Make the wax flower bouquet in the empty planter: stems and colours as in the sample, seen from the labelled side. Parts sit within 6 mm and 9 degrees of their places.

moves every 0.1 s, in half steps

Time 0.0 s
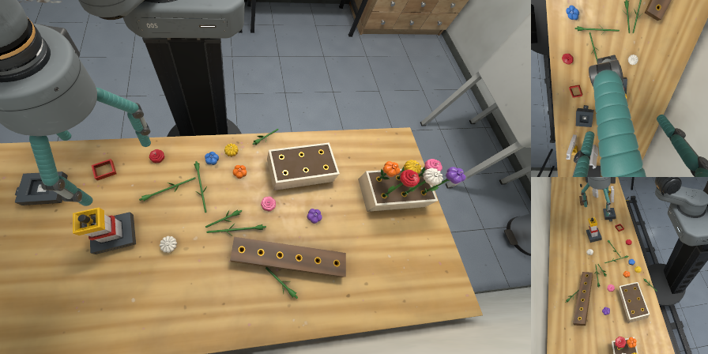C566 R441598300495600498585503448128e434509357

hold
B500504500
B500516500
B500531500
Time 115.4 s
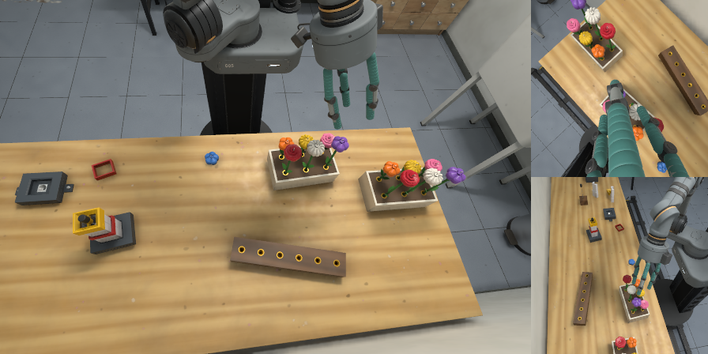C566 R553606337541589481504477403061e477534386

hold
hold
hold
R500500500
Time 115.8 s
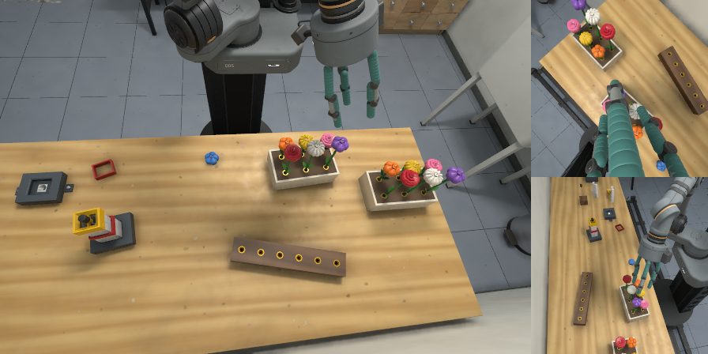C566 R553605337540589481504477403061e477534386

hold
hold
hold
hold
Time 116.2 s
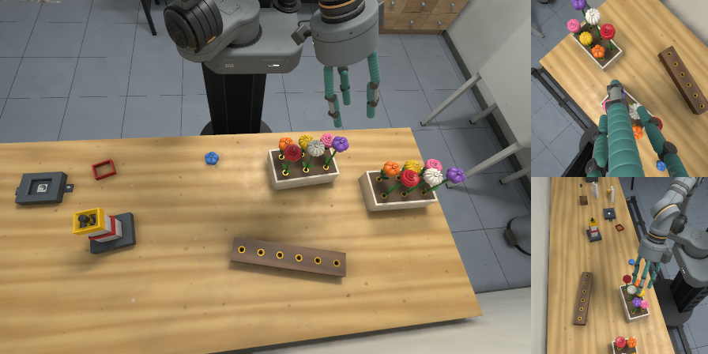C566 R553605337540589481504477403061e477534386

done
